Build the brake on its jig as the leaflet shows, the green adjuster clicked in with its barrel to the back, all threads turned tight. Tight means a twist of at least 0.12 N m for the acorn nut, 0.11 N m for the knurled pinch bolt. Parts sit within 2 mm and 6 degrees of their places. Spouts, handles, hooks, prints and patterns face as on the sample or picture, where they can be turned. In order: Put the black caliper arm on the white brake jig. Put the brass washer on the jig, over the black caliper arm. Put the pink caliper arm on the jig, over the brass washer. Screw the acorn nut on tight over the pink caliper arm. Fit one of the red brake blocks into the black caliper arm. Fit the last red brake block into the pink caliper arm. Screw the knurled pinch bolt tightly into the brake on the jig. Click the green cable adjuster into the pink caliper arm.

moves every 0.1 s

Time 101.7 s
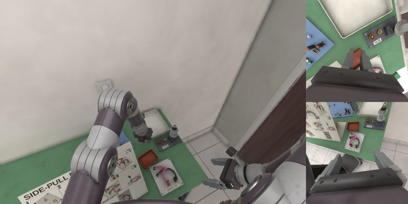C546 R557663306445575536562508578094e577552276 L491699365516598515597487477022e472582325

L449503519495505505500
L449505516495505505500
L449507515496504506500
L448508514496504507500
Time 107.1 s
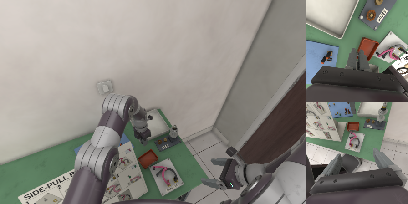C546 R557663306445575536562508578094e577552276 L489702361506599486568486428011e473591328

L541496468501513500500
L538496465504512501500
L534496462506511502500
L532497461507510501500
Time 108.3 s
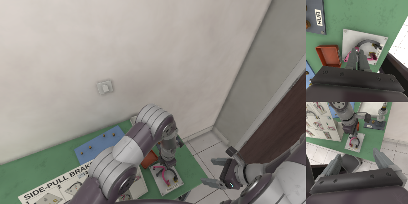C546 R556663306445575536562508578094e577552276 L518710331501600500542499409011e501588312

L499504499
hold
hold
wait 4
L499500500
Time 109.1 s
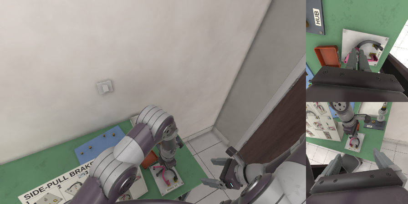C546 R556663306445575536562508578094e577552276 L518711331501600500542499409011e501589312

L499501500500501501500
L499503499
L498504499500500501500
L498504499
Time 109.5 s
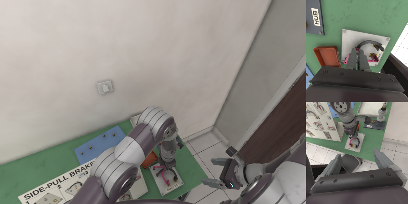C546 R556663306445575536562508578094e577552276 L518712331500600500542500409011e501590312

L499503499500500501500
L499503499
L499504499
L499504499
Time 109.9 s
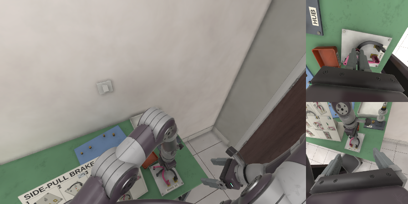C546 R556663306445575536562508578094e577552276 L518714331499600500542500409011e502592313

L499503500
L499499499
hold
hold
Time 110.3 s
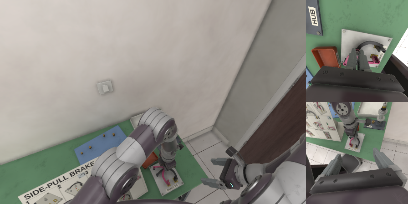C546 R556663306445575536562508578094e577552276 L518714331499600500542500409011e502592313

hold
hold
hold
L499499500500506499500
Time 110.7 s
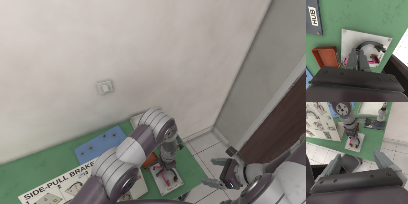C546 R556663306445575536562508578094e577552276 L518714331499600500541500409011e502592313

L499499500499516499500
L499499500500532499500
L499499500500547499500
L499499500499554499500
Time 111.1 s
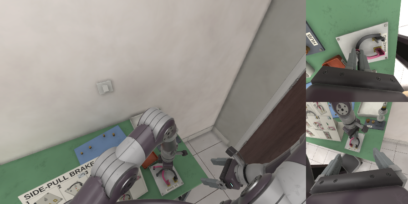C546 R556663306445575536562508578094e576552277 L518714331499600500488499401011e502592313

L499499500499554499500
L499499500500554499500
L499499500500555499500
L499499500500555500500
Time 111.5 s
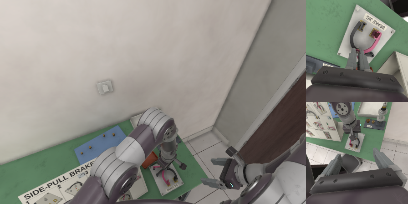C546 R556663306445575536562508578094e577552277 L518715331500600499419499441011e501592313

L499499500500554500500
L499499501500554499500
L499499501500555499500
L499499501500555500500
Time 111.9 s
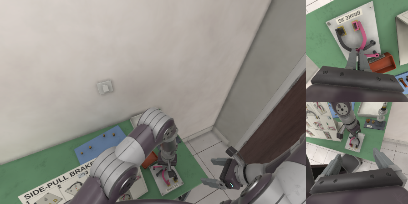C546 R556663306445575536562508578094e577552277 L518715331500600500402500519011e501592313

L499499501500555500500
L499499501500554500500
L499499501500554500500
L500499501500555499500
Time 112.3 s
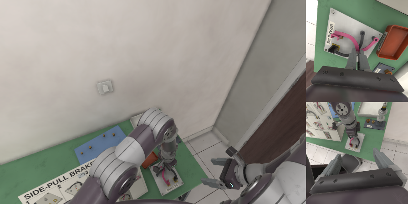C546 R556663306445575536562508578094e577552277 L518715331499600500438500579011e501592313

L500499501500555499500
L500499501500555499500
L500499501500554499500
L500499500500554499500
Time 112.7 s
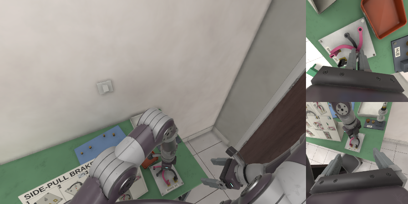C546 R557663306445575536562508578094e577552277 L518715331500600500525500597011e501592313

L500499500500555499500
L500499500500555499500
L500499500500554499500
L500499500500554499500
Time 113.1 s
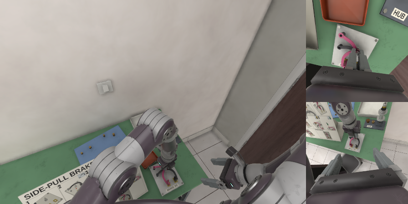C546 R557663306445575536562508578094e577552277 L518715331500600500588500547011e501593312

L500499500500554499500
L500499500500552499500
L500499499500547499500
L500499499500535499500
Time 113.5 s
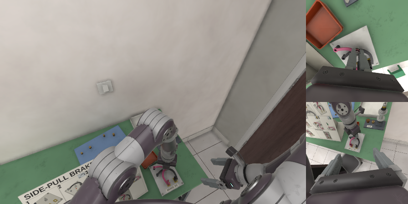C546 R557663306445575536562508578094e577552276 L518715331500600500597500476011e501593312

L500499499500523499500
L500499499500512499500
hold
hold
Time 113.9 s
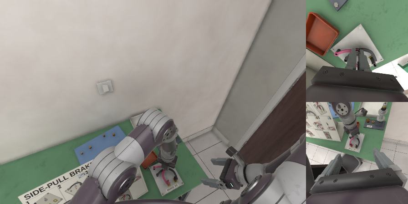C546 R557663306445575536562508578094e577552276 L518715331500600500592500462011e501593312

L499499499500500500510
L499499499500499500509
L499499499500493500500
L499500499500484500500
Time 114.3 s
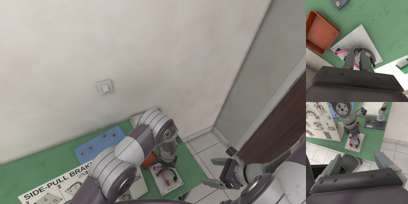C546 R556663306445575536562508578094e577552276 L518715331500600500595500468020e501593312

L499500499500468500500
L499499499500453500500
L499499499500447500500
L499499499500446500500
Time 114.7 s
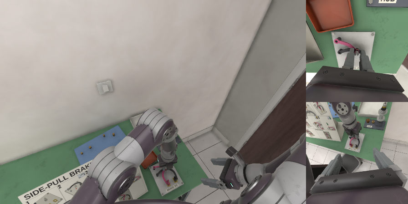C546 R556663306445575536562508578094e577552276 L518715331500600499596500526020e501593312

L499499499501446500500
L499499499501446501500
L499499499500445501500
L499499500500445500500
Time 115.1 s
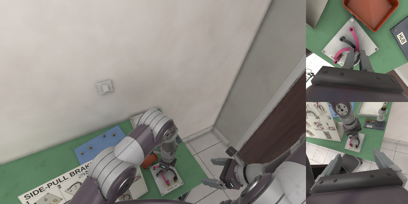C546 R556663306445575536562508578094e577552276 L518715331500600500547500588020e501593312

L499499500500445500500
L499499499500445500500
L499499499500446500500
L499499499500446500500
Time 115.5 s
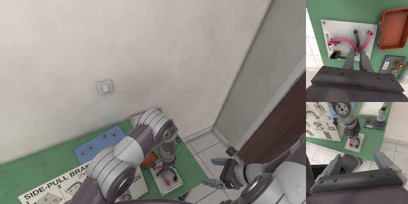C546 R556663306445575536562508578094e577552276 L518715331500600500458500591020e501593312

L499500499500446501500
L499500499500445501500
L499499499501445500500
L499499499501445500500
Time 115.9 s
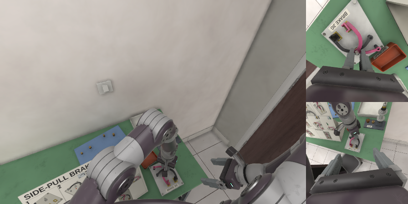C546 R556663306445575536562508578094e577552276 L518715331499600500405499531020e501593312

L499499499500446500500
L499499499500446500500
L499499499500445500500
L500499499500445500500
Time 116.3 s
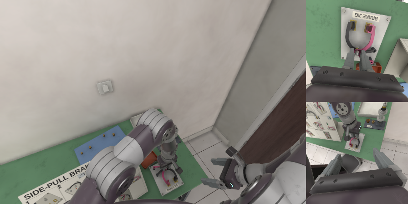C546 R556663306445575536562508578094e577552276 L518715331500600499413499451020e501593312

L500499500500446500500
L499499499500446501500
L499500499500445501500
L499500499501447500500
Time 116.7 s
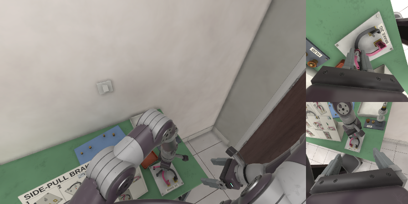C546 R556663306445575536562508578094e577552276 L518715331499600499466499406020e501593312

L499499499501458500500
L499499499500471500500
L500499500500484500500
hold
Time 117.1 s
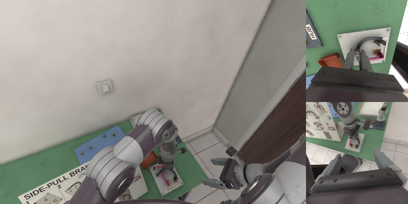C546 R556663306445575536562508578094e577552276 L518715331500600499513499401020e500593312

L499499499
L499499499500501500480
L499499499
hold
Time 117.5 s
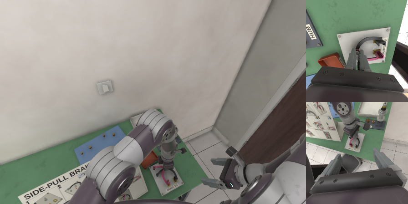C546 R556663306445575536562508578094e577552277 L518715331500600499513499401011e500593312

hold
L499499500501501500500
L499499500501507500500
L499499500500515500500
L499499500500531499500
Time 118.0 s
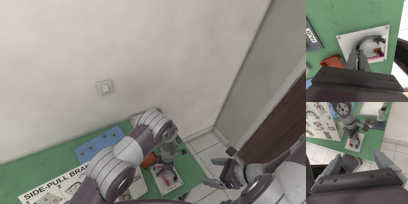C546 R556663306445575536562508578094e577552277 L518715331500600499502499400011e501593312

L499499500500547499500
L499499500500554500500
L499499500500555500500
L499499500499555500500
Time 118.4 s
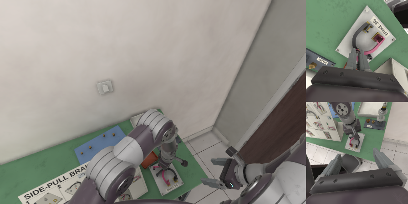C546 R556663306445575536562508578094e577552277 L518715331499600500433500425011e501593312

Re499500500 L499499500499555500500e502499503
L499499500500555499500
L499499500500555499500
L499499501500555500500
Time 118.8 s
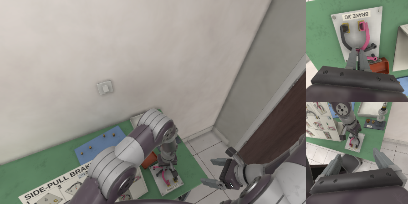C546 R556664306445575536562508578094e576553276 L518715331500600500400500498011e501593312

L499499501500555500500
L499499501500555500500
L500499501500555499500
L500499501500555499500
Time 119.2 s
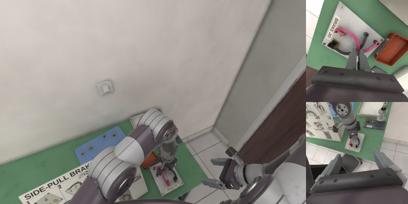C546 R556664306445575536562508578094e576553276 L518715331500600500430500572011e501593312

L500499500500555499500
L500499500500555499500
L500499500500555499500
L500499500500554499500
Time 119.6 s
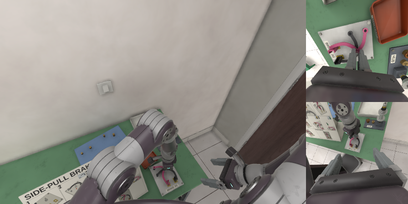C546 R557664306445575536562508578094e577553276 L518715331500600500495500600011e501593312

L500499500500554499500
L500499500500555499500
L500499500500555499500
L500499500500554499500
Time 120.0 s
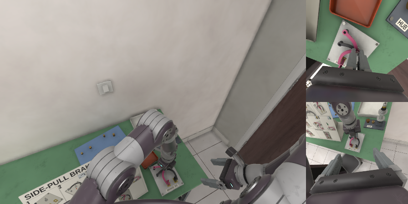C546 R557664306445575536562508578094e577553276 L518715331500600500577500564011e501594312

L500499500500554499500
L500499500500555499500
L500499500500553499500
L500499500500542499500
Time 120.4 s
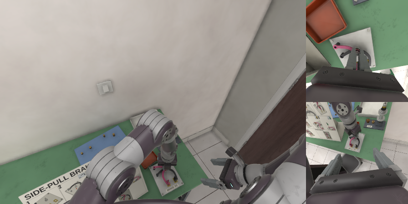C546 R557664306445575536562508578094e577553276 L518715331500600500600500498011e501594312

L499499500500530499500
L499499500500516499500
hold
hold
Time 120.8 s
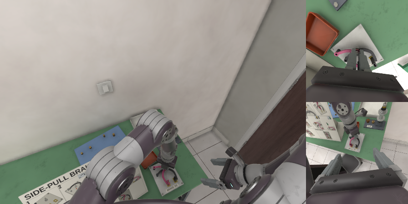C546 R556664306445575536562508578094e576553276 L518715331500600500592500461011e501594312

L499499500500500500510
L499499500500499500509
L499499499500493500500
L499500498500484500500
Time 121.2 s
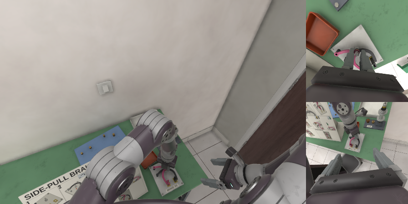C546 R556664306445575536562508578094e576553276 L518715332500600499593500463021e501594312

L499499499500468500500
L499499499500453500500
L499499499501446501500
L499499499501446501500
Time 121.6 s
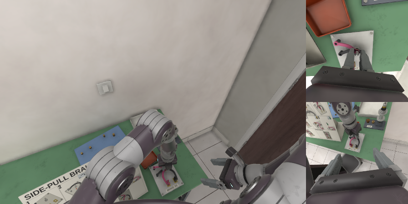C546 R557664306445575536562508578094e576553276 L518715331500600500596500526020e501594312

L499499499500446500500
L499499499500445500500
L499499499500445500500
L500500499500445500500
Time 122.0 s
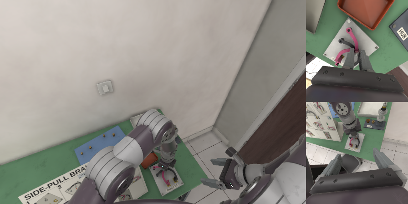C546 R556664306445575536562508578094e576553276 L518715331500600500556500583020e500594312

L499500500500446501500
L499499499500446501500
L499499499501445500500
L499499499500445500500
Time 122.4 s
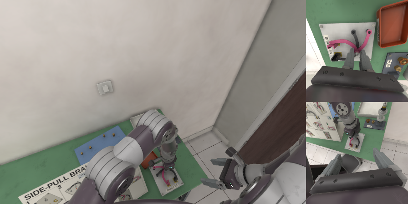C546 R556664306445575536562508578094e576553276 L518715331500600500477500597020e501594311

L499499499500446500500
L499499499500446500500
L499499499500445501500
L499499499500445501500
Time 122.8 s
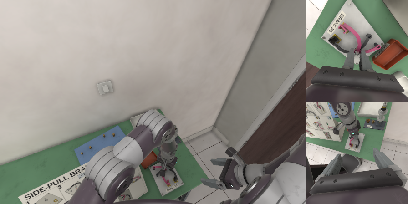C546 R556664306445575536562508578094e576553276 L518715331500600500413500550020e500594312

L499500499500445500500
L499500499501446500500
L499499499501446500500
L500499499500446500500
